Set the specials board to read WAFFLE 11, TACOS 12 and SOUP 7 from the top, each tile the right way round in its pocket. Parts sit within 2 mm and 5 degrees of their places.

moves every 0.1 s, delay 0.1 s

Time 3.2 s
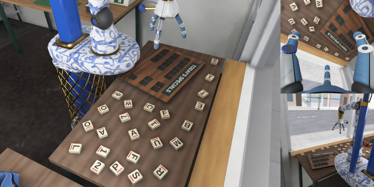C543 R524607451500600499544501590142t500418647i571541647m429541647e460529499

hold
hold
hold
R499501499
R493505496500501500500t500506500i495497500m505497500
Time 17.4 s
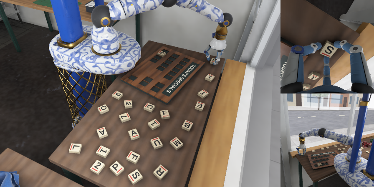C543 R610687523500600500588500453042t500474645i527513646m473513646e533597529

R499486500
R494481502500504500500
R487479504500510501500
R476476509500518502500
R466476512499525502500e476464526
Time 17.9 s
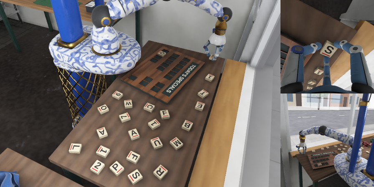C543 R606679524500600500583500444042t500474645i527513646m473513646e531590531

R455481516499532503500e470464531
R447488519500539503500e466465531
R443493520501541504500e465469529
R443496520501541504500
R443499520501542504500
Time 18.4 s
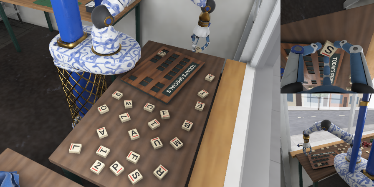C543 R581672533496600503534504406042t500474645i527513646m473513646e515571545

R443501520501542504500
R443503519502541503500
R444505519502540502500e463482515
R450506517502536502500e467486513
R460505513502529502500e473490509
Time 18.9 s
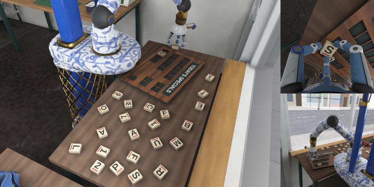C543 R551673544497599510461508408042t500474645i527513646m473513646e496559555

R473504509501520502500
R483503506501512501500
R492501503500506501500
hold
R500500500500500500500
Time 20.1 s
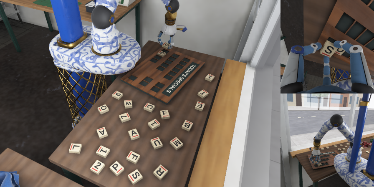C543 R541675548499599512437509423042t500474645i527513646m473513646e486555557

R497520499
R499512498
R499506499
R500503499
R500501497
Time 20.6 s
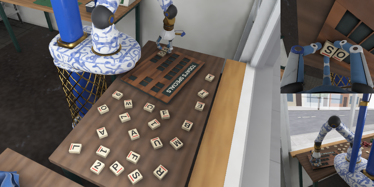C543 R540683547500599513439510421042t500474645i527513646m473513646e491558558

R501500496499500500500
R501501498495500499500
R500503500492500499500
R500503502492500499500t500497501i498501499m505501499
R500503502493500499500t500491502i504504500m499504500
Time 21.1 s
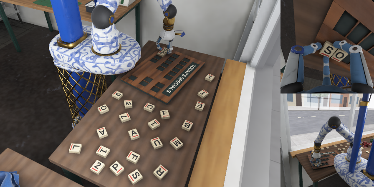C543 R540684546501600507440506421041t500474645i526513646m472512646e489560560

Rt500488502i508507501m495507500
Rt500490501i508507501m494507501
Ri508506501m493508501
Rm494507501
Ri506504501m494506501
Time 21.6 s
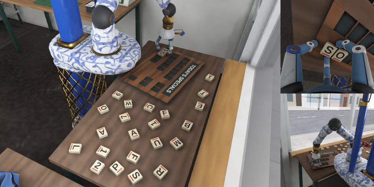C543 R540684547502600501439502420058t500462647i531518646m469517646e486562564

Rm495505501
hold
Rm496503502
R499497500i504501501
R499491500i503500501m496502502
R502484496500497500500i499498500m499499500
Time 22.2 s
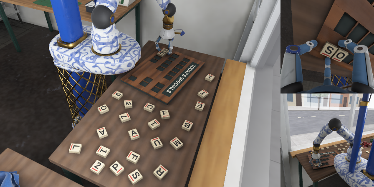C543 R540683547502600501439502420066t500461647i536522647m464522647e486561564

R507480491500494500500i497498500m502497499
R517481482500487500500m503497499e508492489
R526485472500480500500e520496484
R534489462500473500500e531499477
R540492454500468501500
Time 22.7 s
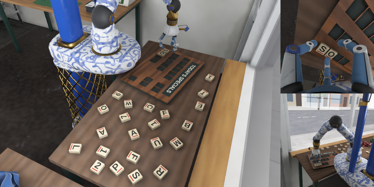C543 R546675540502600501455502411064t500461647i535520647m465520647e488557558

R544495450500465500500
R545498450500464500500
R545500450500464499500
R544503450499464499500e538518466
R544505450499464499500e536522465
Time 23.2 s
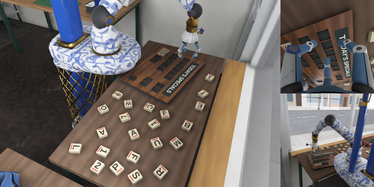C543 R568673514500600501515501401063t500461647i535520647m466520647e510561541

R544507451500464499500e535525461
R540507455500468499500
R533507463500473499500
R524506473500480499500
R516504483500487499500
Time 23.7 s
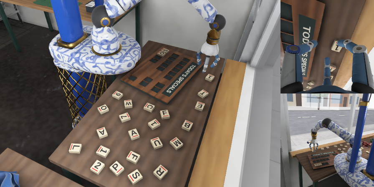C543 R590676490499600500568501427063t500461647i535520647m466520647e527573522

R509502491500493499500
hold
hold
hold
R500509501500499499500
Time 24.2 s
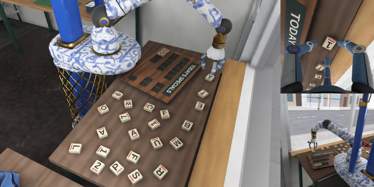C543 R594677485499600500577501436063t500461647i535520647m466520647e529577517

R501519500500498499500
R500522500
R500518500t500503500i497498500m503498500
R500512500t500508500i492496500m507496500
R500508500t500512500i489494500m511494500
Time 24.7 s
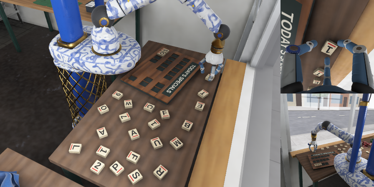C543 R594685485500600500578500438062t500461647i534520647m466520647e531581516

R500504500t500502499i496498499m503498499
Rt500505498i492495497m507496497
Rt500503498m507496497
Rt500505499i492496498
Ri493498498
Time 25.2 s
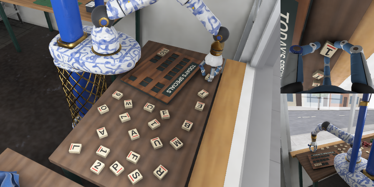C543 R594687485500600500578500438044t500471645i527514646m472514646e532582516

hold
R500496500m507499499
R500490500
R496484499500497500500
R489480497500493501500
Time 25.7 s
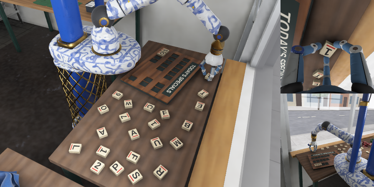C543 R594685485500600500578500438041t500474645i526513646m472513646e531581516

R478477494499486501500
R466474491499477502500e481465501
R452477488499468503500e475460498
R441485484498461503500e472458492
R434492481498456503500e469459487
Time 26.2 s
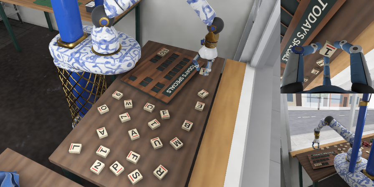C543 R580674482499600499594501466041t500474645i526513646m472513646e523565516

R432496481497455504500
R432500482497455504500
R432503481496455503500
R436505482496458502500
R445506485497464501500
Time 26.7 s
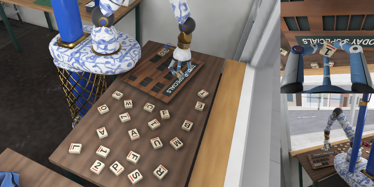C543 R546672472498600492590505544041t500474645i526513646m472513646e506546507

R459506489498472501500
R473505493498481501500
R485503496499490501500
R494501498
R498500499
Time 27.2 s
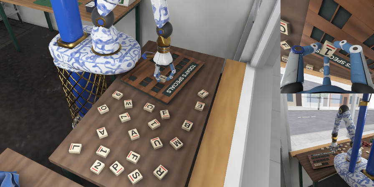C543 R527675467502599488561508579041t500474645i526513646m472513646e497540498

hold
hold
hold
hold
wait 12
R497511498
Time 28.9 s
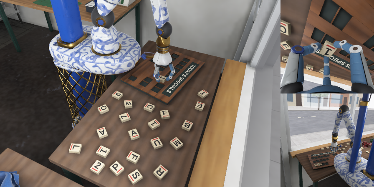C543 R526675466502599488561508579041t500474645i526513646m472513646e497540498

R494521496501500499500
R495520496
R498512498
R500505501
R500502501
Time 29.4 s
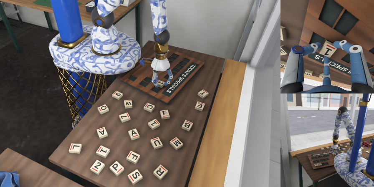C543 R524683465503599489561507579041t500474645i526513646m472513646e502544493

R500501502
R499501504501500500500
R500501503504499501500
R500502500508499501500
R500503498509500501500t500497501i498502500m505501499
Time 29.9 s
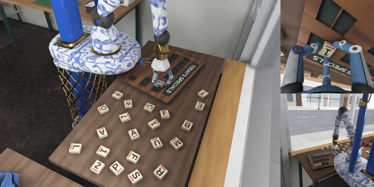C543 R525683466502600492560505579041t500474645i525512645m471512646e502545491

R500502497507500501500t500491502i504505501m499504500
R500501499504500501500t500488501i508507501m495506500
Rt500490501i508507501m495507501
R500501500i508506501m495507501
Ri507505501m495507501
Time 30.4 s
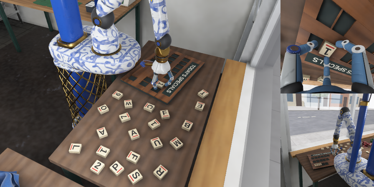C543 R525684466501600501561499580057t500462646i531518646m469516646e500546483

R500500500i506504501m495506501
R500495500
R500489499500501500500
R499482494500506500500i499499500m500499500
R498479486500512500500i497498500m502498500
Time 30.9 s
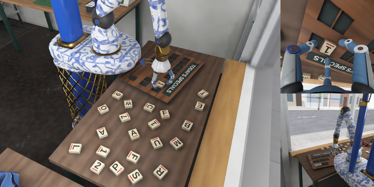C543 R524681465501600501562499579067t500461647i537522647m464522647e498544484

R496481474500522500500m502497500e490493505
R493486463500533501500
R491490451500543501500
R490494443499550501500
R489498440499553501500
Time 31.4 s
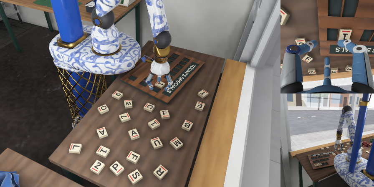C543 R521673447501600501594499534063t500461647i534520647m466520647e494542484

R489501439499554501500
R489505440500553500500
R489508441500552500500
R490509448499546500500e518527477
R492508458499538500500
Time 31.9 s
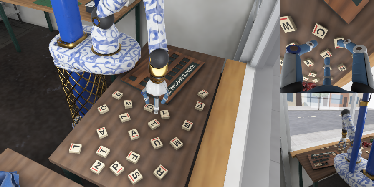C543 R515675416500600501581501442063t500461647i534520647m466520647e502552472

R495506471499526500500
R497504482499516500500
R498502492499508500500
hold
hold
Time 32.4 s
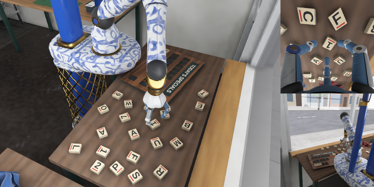C543 R513677404500600500555500417063t500461647i534520647m466520647e507560465

hold
R501509500500499500500
R501518500
R501521500
R500518500t500503500i497498500m503498500
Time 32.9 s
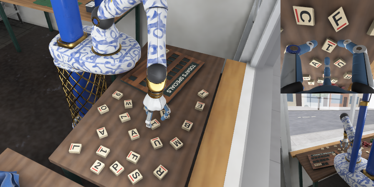C543 R513682404500600500556500417063t500461647i534520647m466520647e507562463

R500512500t500509500i492495500m508496500
R500508500t500512500i489493500m511494500
Rt500504499i495497498m505497498
Rt500501500i499499500m501499500
Rt500501500i497499499m503499499
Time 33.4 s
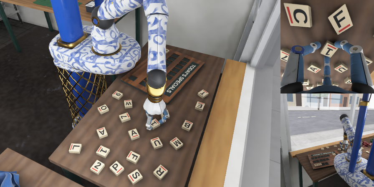C543 R513687404500600500556500417046t500470646i528515647m472515647e508566461

Rt500506499i492496498m507497498
Rt500507498i490495497m510495497
hold
R500496500
R500489500t500501500m508498498
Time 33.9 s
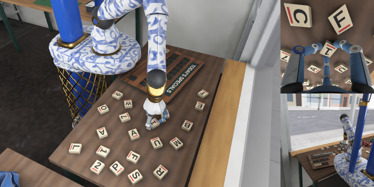C543 R513687404500600500556500417039t500476645i527512646m473512646e508566461

R500483504500496500500
R500479509500490501500
R502476518500480502500
R503475529500470502500
R504479539500460502500e489473529
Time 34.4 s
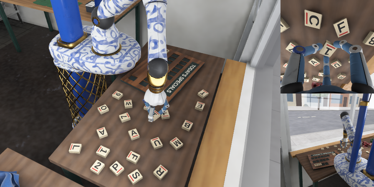C543 R514677410499600499572501431039t500477645i527512646m473512646e506559466

R504486547500452503500e488474530
R505494551499448504500
R505498552498447504500
R505501553498446503500
R505503552498447502500
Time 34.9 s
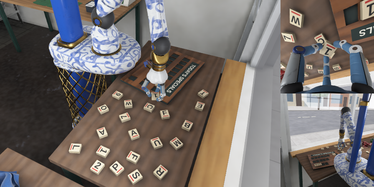C543 R516672435496600494599505513039t500477645i527512646m473512646e498545481

R504505546498452501500
R503506539498460501500
R502505529498471500500
R501503519499481500500
R500501510500490500500
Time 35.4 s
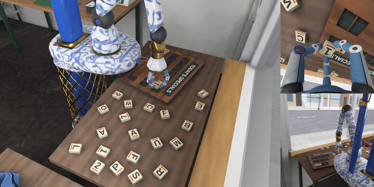C543 R518675455501599487565509576039t500477645i527512646m473512646e493540490

hold
R500500500
hold
hold
R500508500501500500500
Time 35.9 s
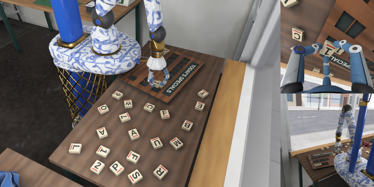C543 R518675457502599488561509579039t500477645i527512646m473512646e493539490

R500518501501499501500
R501520501501499501500
R501514501
R500508500
hold
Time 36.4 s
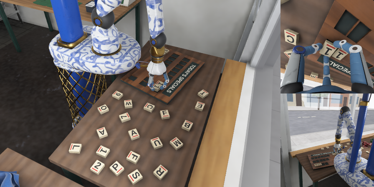C543 R519682457501599489560508580039t500477645i527512646m473512646e498544486

R500501502
R499500505
R499501504503500500500
R500502501508500501500
R499503498509500501500t500498500i495500498m507500498
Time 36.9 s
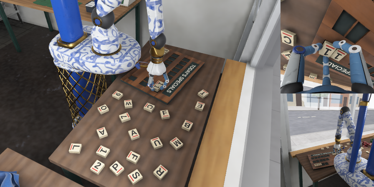C543 R519683458501600492560506580038t500477645i525511646m471511646e499544485

R500503497508500501500t500492501i502504500m501503500
R500501498505500501500t500486502i507507501m496506501
Rt500487502i508508501m494507501
Rt500491501i508507501m494508501
Ri504503500m494508500
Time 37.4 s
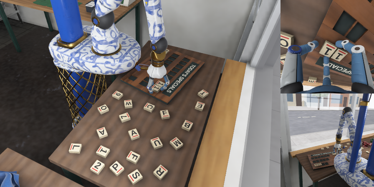C543 R519684458499600501560499580055t500464647i531518647m469515646e496545477

Rt500497500m495507500
R500497500m496506500
R500490500
R497483498500502500500m500499500
R492480495500505500500t500501500m502497500e485488512
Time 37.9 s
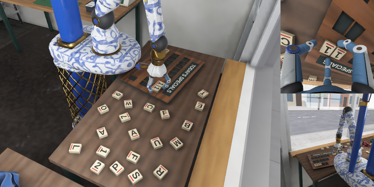C543 R518681458499600501560499580066t500460647i534520647m464523646e495544478

R484481489500510500500
R476485484500515500500m502498500
R466490478500521500500
R459495473500526500500
R457501471499528501500
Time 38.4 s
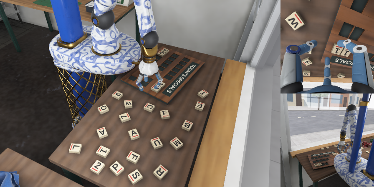C543 R506673450500600501579499561063t500461647i534520647m466520646e485539480

R457505470499528501500
R461507474500525501500
R466508479500521500500
R476507484499515501500
R485504489499510501500
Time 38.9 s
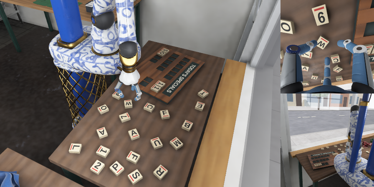C543 R486676436501600501598499521063t500461647i534520647m466520646e478540471

R492502495
R496501498500502500500
hold
hold
R500509499
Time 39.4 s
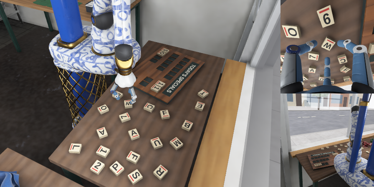C543 R483677434500600501599500514063t500461647i534520647m466520646e477541468

R499518497499499500500
R499521497
R500518499t500503500i498498500m502498500
R500513501t500509500i493496500m507496500
R500508500500500500500t500512500i490494500m510494500
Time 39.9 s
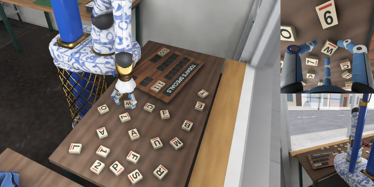C543 R483686434500600500599500515060t500463647i533519647m467519646e479546461

Rt500506500i491495500m509495500
R500501500t500505500i496498500m504498500
Rt500502499i497499499m503499499
Rt500505498i493497497m506497497
R500499500m507497497
R500493500
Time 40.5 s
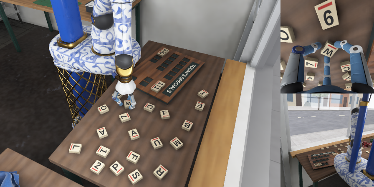C543 R482687433500600500599500515043t500474646i527514647m473515647e479547459

R501487501
R506482505500499500500
R512479509500497500500
R524478516499495501500
R534479523499493501500
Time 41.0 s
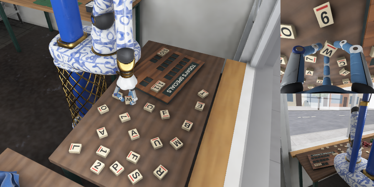C543 R485680435500600500599500517040t500476645i527513646m473513646e479542466

R545484531499490501500e519491538
R551490536499489501500
R553495539499488501500
R553496541499488501500
R552496543499488500500
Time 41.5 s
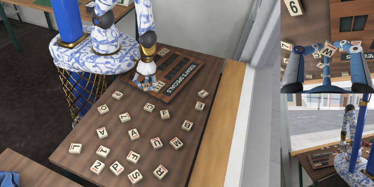C543 R508673451498600497594503533040t500476645i527513646m473513646e489538485

R551497545498488500500
R548498547498488500500
R546499548499488500500
R544501550499488500500
R544502551499488500500e516511531
